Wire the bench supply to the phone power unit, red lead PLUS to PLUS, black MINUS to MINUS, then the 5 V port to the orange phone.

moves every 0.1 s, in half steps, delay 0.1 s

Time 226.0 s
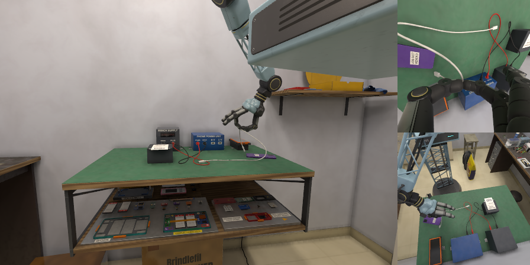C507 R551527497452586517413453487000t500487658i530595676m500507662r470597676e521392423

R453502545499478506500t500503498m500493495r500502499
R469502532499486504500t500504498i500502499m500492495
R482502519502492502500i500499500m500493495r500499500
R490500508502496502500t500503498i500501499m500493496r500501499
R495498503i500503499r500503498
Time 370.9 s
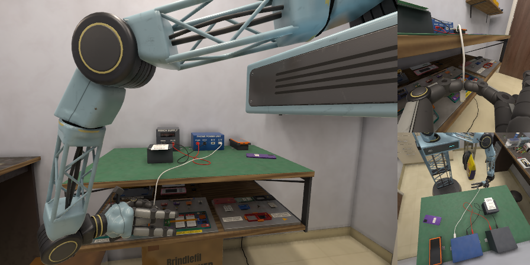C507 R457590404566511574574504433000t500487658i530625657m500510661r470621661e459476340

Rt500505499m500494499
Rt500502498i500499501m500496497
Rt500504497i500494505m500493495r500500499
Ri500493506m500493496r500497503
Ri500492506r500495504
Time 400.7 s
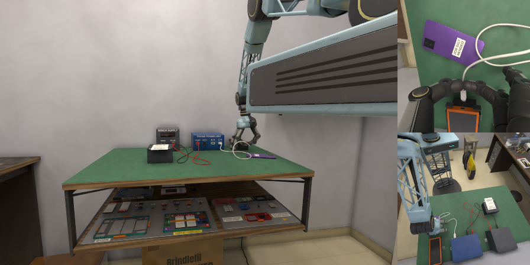C507 R572554512513599496401513490000t500488659i530594677m500507661r470594677e560402434

R499500512
hold
R499500504
hold
hold
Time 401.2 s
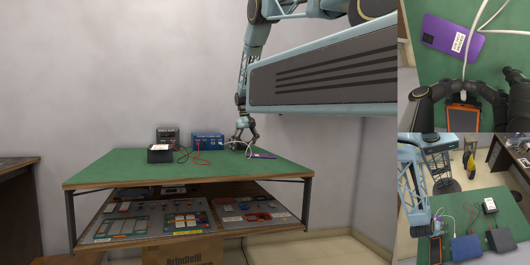C507 R572554514513599496401513490000t500488659i530594677m500507661r470594677e560404435

hold
R499498504
R500498508
R500498508
R501498506
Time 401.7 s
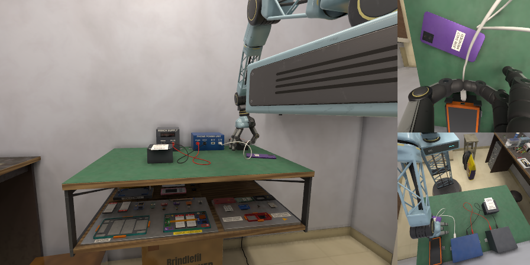C507 R571554515513599496401513490000t500488659i530594677m500507661r470594677e560404435

R499498506
R499498506
hold
hold
Rt500509494m500486492
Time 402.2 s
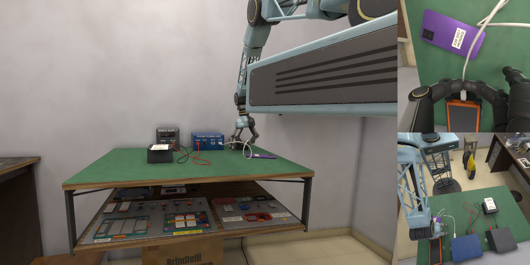C507 R571553517513599496401513490000t500488659i530594677m500507661r470594677e560405435

Rm500487492
Rt500510493m500485490
Rt500512492m500483489
Rt500514491m500480487
R501500504t500515490m500478485
Rt500515489m500477484
R501500506
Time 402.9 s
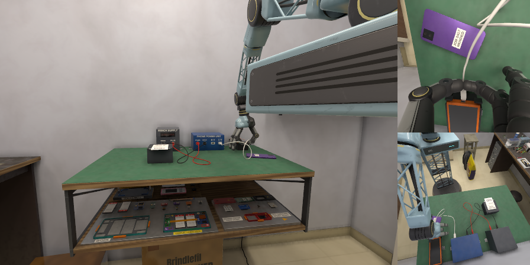C507 R571553517513599496401513490000t500489659i530594677m500507661r470594677e561405435

hold
hold
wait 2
R500498508
hold
R500496510
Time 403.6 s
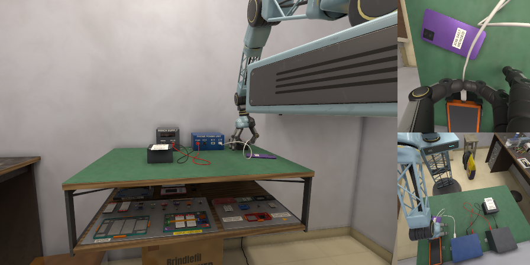C507 R572554517513599496401513490000t500489659i530594677m500507661r470594677e561405435

hold
hold
R497498512
hold
hold
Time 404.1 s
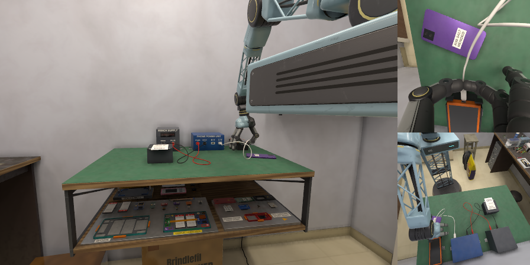C507 R572554517513599496401513490000t500489659i530594677m500507661r470594677e561405435

hold
hold
hold
R499496514
R499496516
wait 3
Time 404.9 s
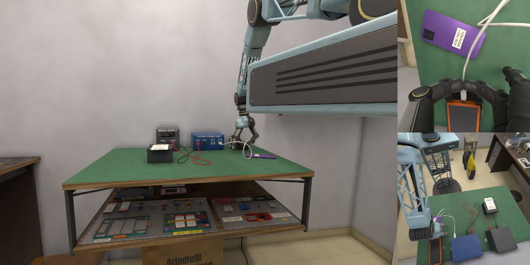C507 R571553517513599495401513490000t500489659i530594677m500507661r470594677e561406436

R501496516
hold
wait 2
R499498514
R499498512
R500498508
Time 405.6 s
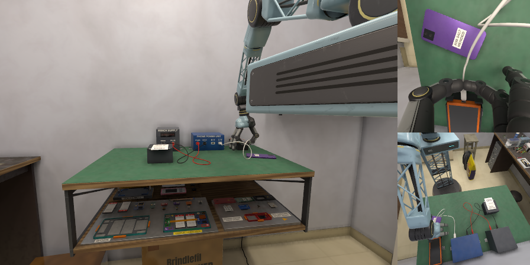C507 R572554517513599496401513490000t500489659i530594677m500507661r470594677e561406435

R499498506
R500498502
hold
R502498500
R500498500
